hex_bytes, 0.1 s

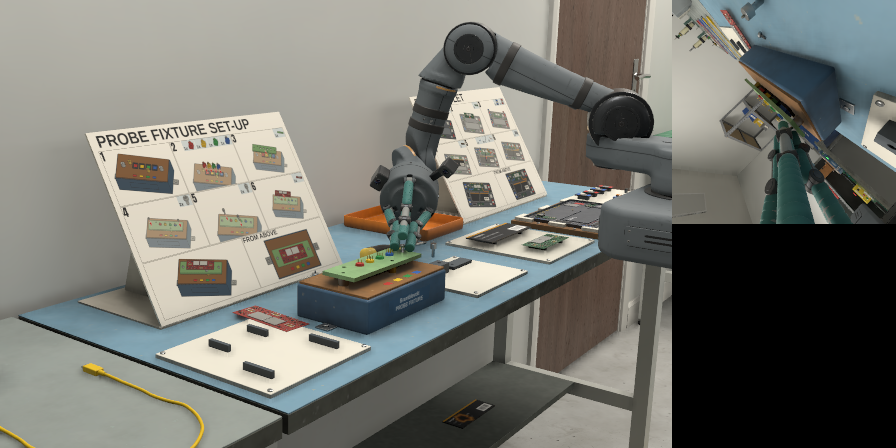R 109 338 1343, -14 25 -96, 1 97 25, 11. Base. Camera 429, 0 23 97, 100 -1 0

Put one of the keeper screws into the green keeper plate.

80080080080A802802DB3800800800
